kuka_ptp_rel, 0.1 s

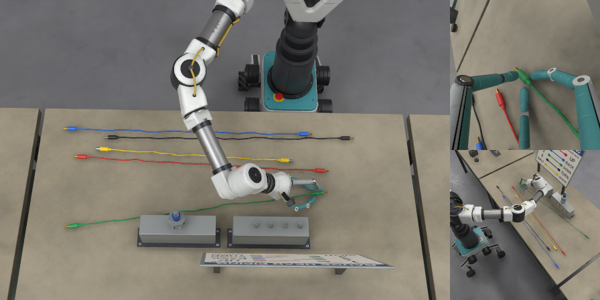R joints 92 34 -102 62 -35 65 -92, 680 2 15, -13 76 -64, 10 -63 -77, 23, tips 0 -19 200, 16 8 199, -16 8 199. Torso joints 219. Base. Camera 1345 -297 1703, -43 1 -90, -2 100 2

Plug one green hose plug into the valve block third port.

PTP_REL {A1 0.00, A2 -0.03, A3 0.00, A4 -0.05, A5 0.00, A6 0.02, A7 0.00}
GRIP(21.8)
SET_thumb({thumb_x 0.0, thumb_y 2.9, thumb_z 0.0})
SET_index({index_x -1.3, index_y -0.7, index_z 0.6})
SET_middle({middle_x 2.2, middle_y -0.6, middle_z 0.6})
